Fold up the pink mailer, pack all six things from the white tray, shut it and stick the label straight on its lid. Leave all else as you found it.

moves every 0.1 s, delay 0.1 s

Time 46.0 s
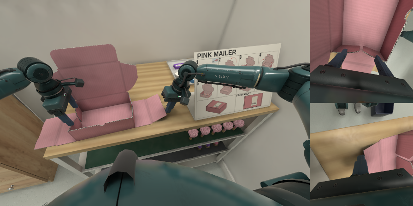C547 R509613341467594491409466475000e591552312 L411606327499600502523502403082e372551262 E489547

R469490493497500509500
R470497492
R472502492499499502500
R476499492
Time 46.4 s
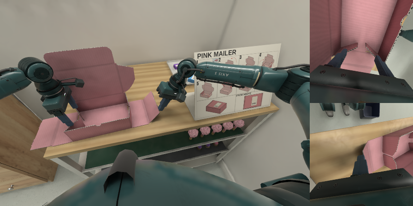C547 R500608339457590489414456476000e591553312 L410606327499600499523500403084e373551262 E489547

R478492493e488494508
R477489493
R478486493
R485489495
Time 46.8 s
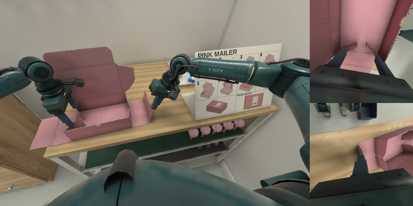C547 R492602336457589488414455476000e586550315 L411606327500600499523499403084e373551262 E489547

R494495499
hold
hold
hold
hold
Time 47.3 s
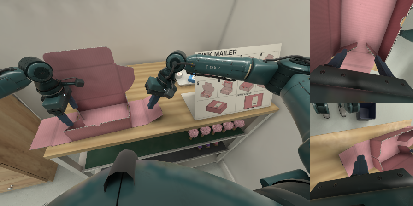C547 R490600336457589488414455475000e584549316 L411606327500600499523499403084e373551262 E489547

R499502502
hold
R499502502
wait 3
R516503506500500497500 L501514502
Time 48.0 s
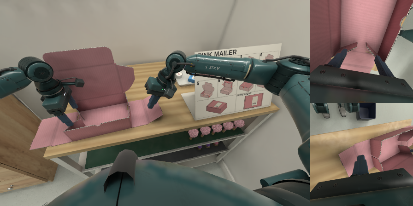C547 R490600336457589488414455476000e584549316 L411606327500600499523499403084e373551262 E489547

R532504511501501494500 L501516502
R539506514502501493500 L501517502
R536510512502501491500
R527521510503500488500
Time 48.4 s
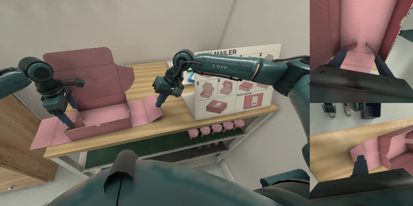C547 R500602339462592490411461476000e589548314 L411606327500600499523499403084e373551263 E489547

R514531506503500487500
R505529503502500491500
R500520502501500496500
R494514500
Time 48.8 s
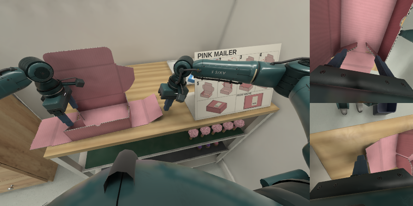C547 R508611341477597494406476475000e588550314 L411606327500600499523499403084e373551263 E489547

R488509498499500502500
R483499497497500511500
R481490497495500519500
R475488495495500517500e504504497
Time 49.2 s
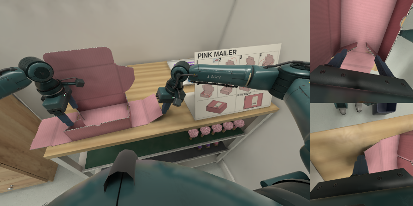C547 R505614341472596493408471475000e588552314 L411606327500600499523499403084e373551263 E489547

R474490496497500509500
R477495497499500504500
R482502497
R487508498
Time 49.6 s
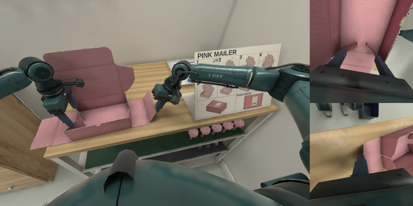C547 R495610338457589489414455477000e587553314 L411606327500600499523499403084e373551263 E489547

R490512499
R494510500
hold
R498503501
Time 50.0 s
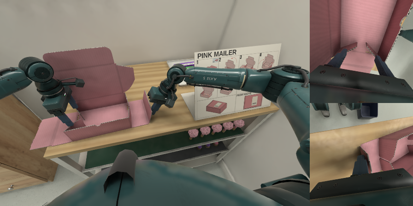C547 R491613337456589489414455477000e584555315 L411606327500600499523499403084e373551263 E489547

hold
R498501501
R496496501
R493490500
R490485499
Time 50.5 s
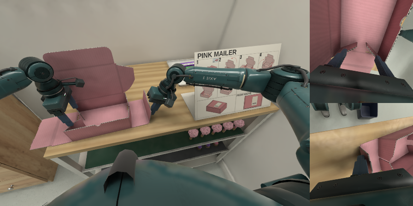C547 R491612337456589489414455477000e584555315 L411606327500600499523499403084e373551263 E489547

R488483499
R486482498
R485483498
R489489500
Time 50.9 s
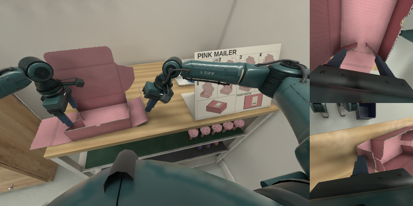C547 R487605336456589488414455477000e581552317 L411606327499600499523499403086e373551263 E489547

hold
hold
hold
R499501502
R497499502500500500540
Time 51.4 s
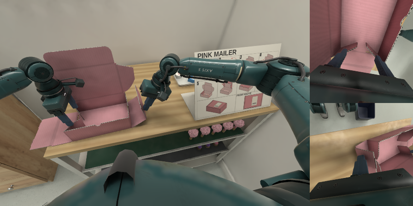C547 R485602335456589488414455477000e579551318 L411606327499600500523500403084e373551263 E489547

R495495501500500500540
R491493500499500500540
R487494499499500500540
R485496498498499499540
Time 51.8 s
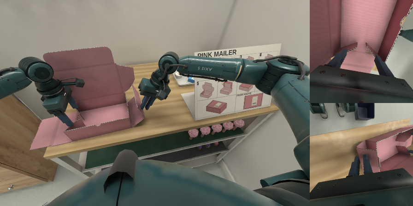C547 R483600335456589488414455477017e578550318 L411606327499600499523499403083e373551263 E489547

R483497498497499499533
R481500498495498499500 L501517501501499500500
R479502497493496500500
R479505497490495499500
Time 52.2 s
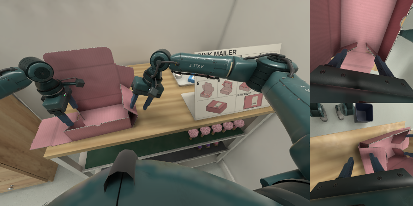C547 R476598333458589483414455477053e571550321 L411606327499600499523499403083e373551263 E489547

R478506496489495498500
R479507497488494497500
R482508497487493497500
R486512498487493496500
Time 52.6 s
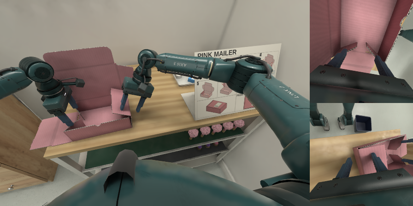C547 R468600331462586466415453477059e559553323 L411606327499600499523499403084e373551263 E489547

R489517498488494496500
R492519499491495492500
R495518500496497486500
R497515501500498482500
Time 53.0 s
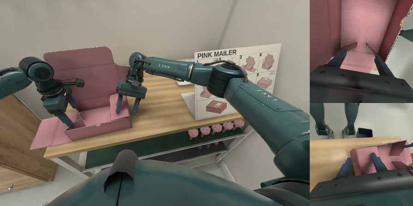C547 R464605330471581449414455477059e545556322 L411606327499600499523500403084e373551263 E489547

R500514502502499481500
R501514502504500481500
R501514503505500480500
R505514504505500482500
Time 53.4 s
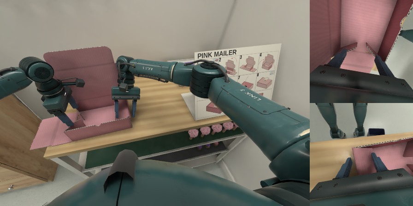C547 R463610329493586450406478475059e531554320 L411606327499600499523499403084e373551263 E489547

R513515506504500486500
R515513506503500491500
hold
R502504502500500498500
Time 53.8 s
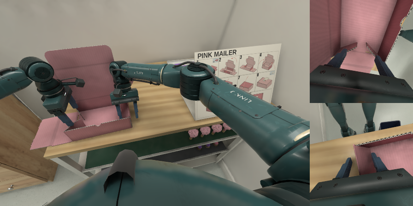C547 R467615330511588455403498474059e524554318 L411606327499600499523499403084e373551263 E489547

hold
hold
hold
R501503502
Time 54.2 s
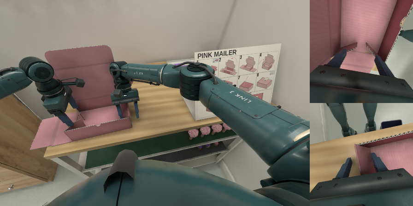C547 R467615331512588455403499474059e524554318 L411606327499600499523499403084e373551263 E489547

R501503502500500499460
R501503502500500499460
R502502502500500499460
R504502503500500499460
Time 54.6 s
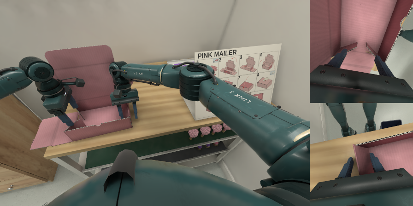C547 R467616330511588455403499474046e524554318 L411606327500600499523499403084e373551263 E489547

R504502503500500499463
hold
L497517500
hold
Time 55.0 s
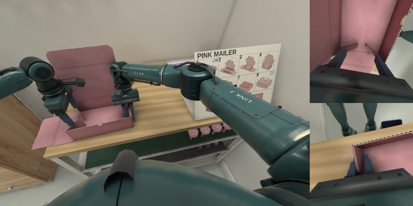C547 R468616331511589455403499474015e524554318 L412606327500600500523500403083e373552263 E489547

R497501501
hold
hold
hold
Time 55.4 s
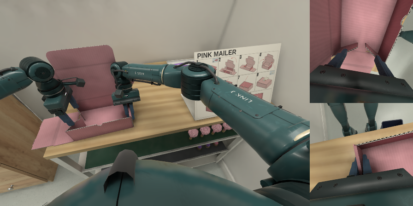C547 R468616331512588455403500474010e525554318 L411606327500600499523499403083e373552263 E489547

hold
hold
hold
hold
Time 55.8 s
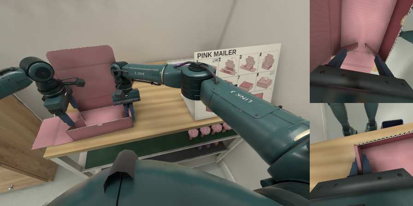C547 R468616331512588455404500474009e525554318 L411606327500600500523499403083e373552263 E489547

hold
hold
L496514499500499501460
L494499497500494501460
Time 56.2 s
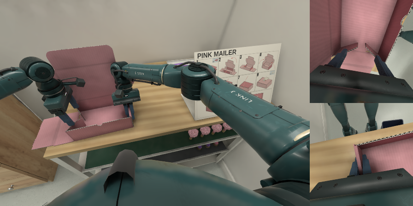C547 R468616331512588455404500474009e524554318 L411606327500600500523499403083e373552263 E489547

L490483494501486501460
L487478491502476500460e490488485
L483484487501467500460e489491481
L481495485500463500460e490494481
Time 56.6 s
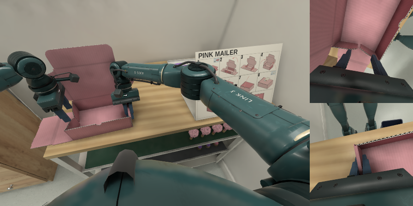C548 R468616331512588455403500474009e525553317 L410602325499600500536500407059e371549259 E489547

L480499485500462500468
L480500485500462499500
L480500484500462499500
L481500484500463500500
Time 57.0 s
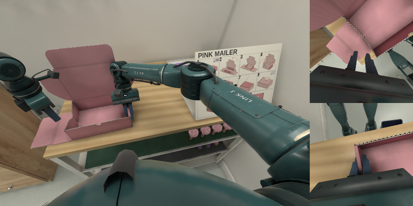C548 R468615330512588455403500474009e525553317 L401599319499600500579501438023e367547250 E489547

L481500485499463500500
L478501484499462500500
L473503483500464500500
L462507482500471500500
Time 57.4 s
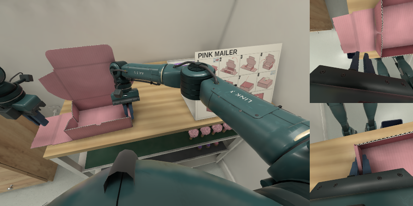C548 R468616330512588455403500474009e525554317 L393599312500600500599500488014e364547241 E489547

L452512482500480500500
L449519484500490500500
L453527486500497500500
L469539492
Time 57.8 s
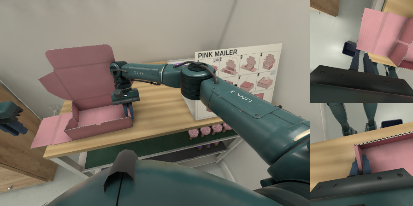C548 R468616330512588455403500474009e525554317 L374604304500600500596500527014e362546229 E489547

L486546497
L497539500e501506506
L500526500e501503504
L500515501e500500502
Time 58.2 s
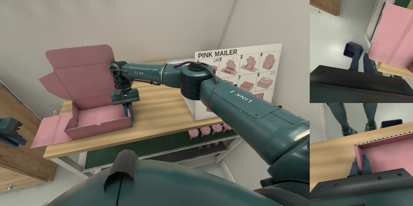C548 R468616330512588455403500474009e525554317 L365620301500600499596500527014e362548228 E489547

L501510500e500501501
hold
hold
hold
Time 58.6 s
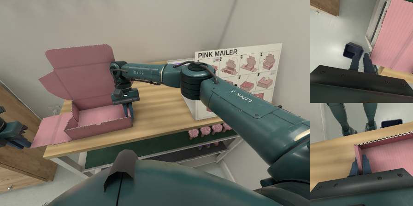C548 R468615330512588455403500474009e525553317 L365625301500600500596500527014e362549229 E489547

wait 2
L504500501500500500486
L509499503
L511499503
L509500503
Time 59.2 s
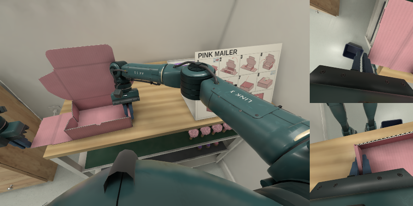C548 R468616330512588455403500474009e525554317 L367624302500600500596500527003e362549229 E489547

hold
L503499501500500499500
L503495501501500496500
R499501499 L503490501503500491500
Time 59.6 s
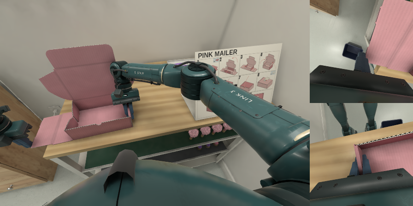C548 R468616331512588455403500474009e525554318 L369624302499600500596501527000e362549230 E489547

L507485502505501483500
L511482503507501476500
L516481505507501475500
L521481507507500477500
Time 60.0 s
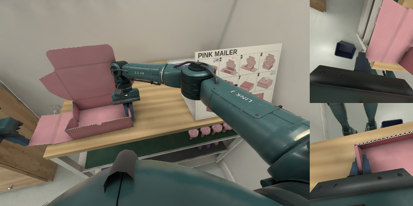C548 R468616331512588455403500474009e525554318 L371619303520598506594479526000e362547226 E489547

L527485508505501484500
L530490509503501490500
L525496507
L518501505
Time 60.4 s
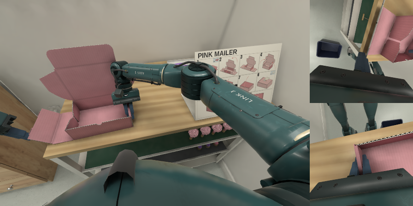C548 R468616331512588455403500474009e525554318 L379612305542590512587456524000e362547225 E489547

L513507504
L511508503
L510501503
L510494503
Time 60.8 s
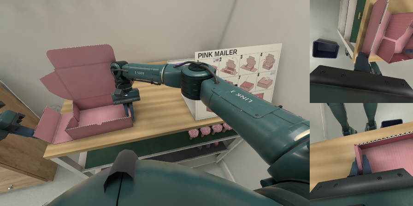C548 R468616331512588455403500475009e525554318 L385613307543589513586455524000e362548226 E489547

L509487503
L510485503
L513484503
L514484504
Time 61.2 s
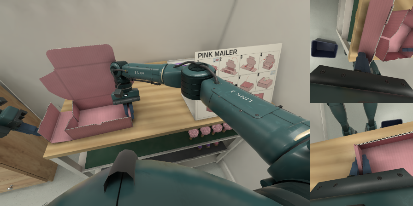C548 R468616331512588455403500475009e525554318 L389608308543589512586455524000e362547227 E489547

L509490503
hold
hold
hold
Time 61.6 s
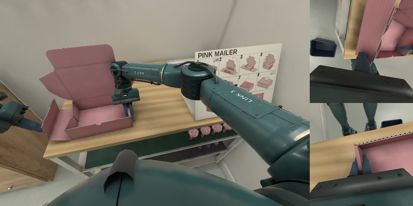C548 R468616331512588455403500475009e525554318 L392604309543589512586455524000e362547227 E489547

L504497503500500500540
L508493506500500500540
L511492507499500500540
L513494506498500499540
